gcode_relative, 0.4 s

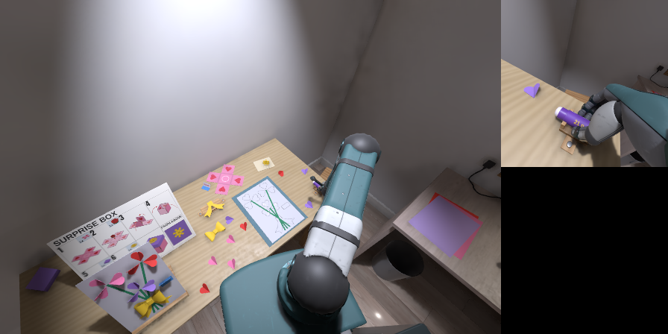R 500 -385 28, 34 12 -93, 35 -93 1, 21, tips 16 29 124, 21 65 126, 4 65 126. Base. Camera 13 151 962, 61 -17 -78, -28 -96 0

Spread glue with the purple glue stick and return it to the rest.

G91 G1 X0.0 Y0.0 Z0.0 A0.0 B0.0 C0.0 S42.9
M100 (thumb) -0.1 -10.3 0.3
M100 (index) 0.1 11.5 0.3
M100 (middle) -0.1 11.3 0.3
